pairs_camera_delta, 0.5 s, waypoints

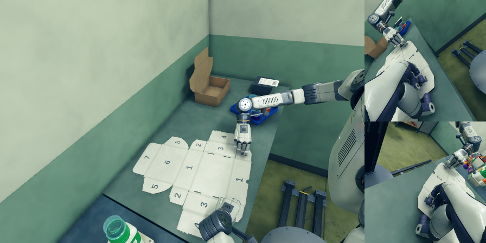R 306 145 1008, 7 85 53, -19 53 -83, 14, tips 18 26 106, 18 67 107, 6 43 75, -10 40 66, -21 39 60. L 186 360 770, 15 67 73, -48 69 -54, 14, tips 17 -26 106, 17 -67 108, 6 -44 74, -10 -40 66, -21 -39 59. Base. Camera 1564, -9 -76 -64

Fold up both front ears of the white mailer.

R: position x=-5 y=-1 z=-15 rotation rx=-0.1 ry=+0.0 rz=-0.1 grip=+1 thumb thumb_x=-1 thumb_y=+0 thumb_z=+0 index index_x=+0 index_y=+0 index_z=+1 middle middle_x=+0 middle_y=+0 middle_z=+0 ring ring_x=+0 ring_y=+0 ring_z=+0 little little_x=+0 little_y=+0 little_z=+0 | L: position x=+3 y=-17 z=+2 rotation rx=+0.0 ry=+0.1 rz=-0.1 grip=-11 thumb thumb_x=+0 thumb_y=+0 thumb_z=+1 index index_x=+0 index_y=+0 index_z=+0 middle middle_x=+0 middle_y=+0 middle_z=+0 ring ring_x=+0 ring_y=+0 ring_z=+0 little little_x=+0 little_y=+0 little_z=+1 | base forward=+0 left=+0 turn_left=+0.0
